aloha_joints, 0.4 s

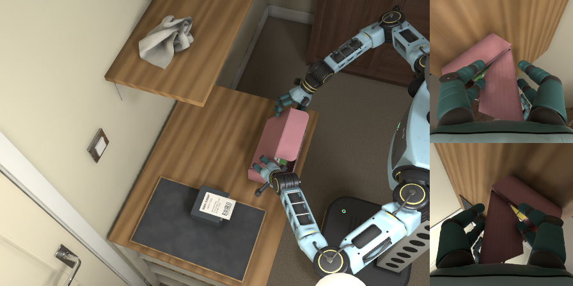R joints 63 62 -83 116 65 -39 -146, 504 -132 128, 44 49 -75, -77 -24 -60, 53, tips 19 -35 131, 19 35 131, -19 36 131, -19 -38 131. L joints 73 60 -94 115 -115 37 37, 506 122 128, 44 -49 -76, 76 -25 60, 54, tips 18 35 131, 19 -35 131, -19 -37 131, -19 37 131. Torso joints 753. Base. Camera 348 802 1517, 23 -45 -86, -94 -34 -7
[1.276, 1.053, -1.639, 2.006, -2.011, 0.642, 0.653, 0.48, 0.018, 0.035, 0.131, 0.019, -0.035, 0.131, -0.019, -0.037, 0.131, -0.019, 0.037, 0.131, 1.107, 1.087, -1.452, 2.016, 1.138, -0.689, -2.554, 0.48, 0.019, -0.035, 0.131, 0.019, 0.035, 0.131, -0.019, 0.036, 0.131, -0.019, -0.038, 0.131, 0.753, 0.000, 0.000, 0.000]

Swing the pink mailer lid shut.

[1.234, 1.048, -1.651, 1.984, -2.061, 0.605, 0.670, 0.49, 0.018, 0.036, 0.131, 0.019, -0.035, 0.131, -0.019, -0.033, 0.130, -0.019, 0.029, 0.131, 1.128, 1.131, -1.432, 2.123, 1.030, -0.829, -2.364, 0.48, 0.019, -0.035, 0.131, 0.019, 0.035, 0.131, -0.019, 0.032, 0.131, -0.019, -0.029, 0.131, 0.753, 0.000, 0.000, 0.000]
